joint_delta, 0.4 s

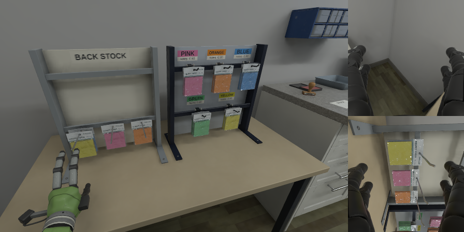R joints -64 5 52 65 -49 -69 71, 526 262 121, 98 20 0, 0 0 100, 126, tips 18 -71 147, 18 71 147, -18 71 147, -18 -71 147. L joints 58 22 74 94 122 145 -135, 325 588 371, 52 83 -20, 85 -48 21, 126, tips 18 74 147, 18 -74 147, -18 -74 147, -18 74 147. Torso joints 373. Base. Head -5 27. Camera 123 -5 510, 89 -8 -46, -9 -100 0

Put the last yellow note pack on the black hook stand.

R497508494492497502505500t500500500i500500500m500500500r500500500 L500500500500500500500500 B500500500 E499500
